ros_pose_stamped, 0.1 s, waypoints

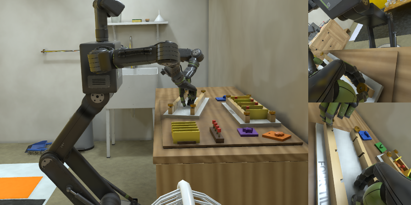R 443 29 45, 0 3 -100, 82 57 1, 16, tips 15 31 125, 23 63 125, 6 62 125, -10 41 66, -22 39 60. L 447 258 78, 0 0 -100, 70 72 0, 17, tips 17 -31 124, 23 -63 125, 5 -63 125, -10 -43 56, -22 -42 51. Base. Camera 311 -1806 445, -2 98 -21, 100 2 -3
right_pose: {position: {x: 0.4431, y: 0.0295, z: 0.0451}, orientation: {x: -0.466, y: -0.885, z: -0.011, w: 0.008}}
right_gripper: {position: 0.0164}
right_thumb: {thumb_x: 0.0149, thumb_y: 0.0310, thumb_z: 0.1249}
right_index: {index_x: 0.0233, index_y: 0.0626, index_z: 0.1252}
right_middle: {middle_x: 0.0061, middle_y: 0.0622, middle_z: 0.1251}
right_ring: {ring_x: -0.0099, ring_y: 0.0405, ring_z: 0.0662}
right_little: {little_x: -0.0217, little_y: 0.0390, little_z: 0.0595}
left_pose: {position: {x: 0.4467, y: 0.2585, z: 0.0777}, orientation: {x: 0.376, y: 0.927, z: 0.002, w: 0.001}}
left_gripper: {position: 0.0168}
left_thumb: {thumb_x: 0.0171, thumb_y: -0.0312, thumb_z: 0.1236}
left_index: {index_x: 0.0234, index_y: -0.0630, index_z: 0.1247}
left_middle: {middle_x: 0.0053, middle_y: -0.0630, middle_z: 0.1248}
left_ring: {ring_x: -0.0101, ring_y: -0.0431, ring_z: 0.0560}
left_little: {little_x: -0.0217, little_y: -0.0418, little_z: 0.0511}
base: {forward: 0.0000, left: 0.0000, turn_left: 0.000}

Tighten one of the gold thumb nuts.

right_pose: {position: {x: 0.4429, y: 0.0285, z: 0.0325}, orientation: {x: -0.468, y: -0.884, z: -0.010, w: 0.004}}
right_gripper: {position: 0.0145}
right_thumb: {thumb_x: 0.0168, thumb_y: 0.0324, thumb_z: 0.1246}
right_index: {index_x: 0.0243, index_y: 0.0628, index_z: 0.1253}
right_middle: {middle_x: 0.0061, middle_y: 0.0618, middle_z: 0.1253}
right_ring: {ring_x: -0.0099, ring_y: 0.0405, ring_z: 0.0654}
right_little: {little_x: -0.0215, little_y: 0.0390, little_z: 0.0595}
left_pose: {position: {x: 0.4467, y: 0.2575, z: 0.0778}, orientation: {x: 0.439, y: 0.899, z: 0.001, w: 0.001}}
left_gripper: {position: 0.0019}
left_thumb: {thumb_x: 0.0132, thumb_y: -0.0614, thumb_z: 0.1096}
left_index: {index_x: 0.0212, index_y: -0.0478, index_z: 0.1195}
left_middle: {middle_x: 0.0051, middle_y: -0.0476, middle_z: 0.1169}
left_ring: {ring_x: -0.0105, ring_y: -0.0426, ring_z: 0.0558}
left_little: {little_x: -0.0210, little_y: -0.0410, little_z: 0.0521}
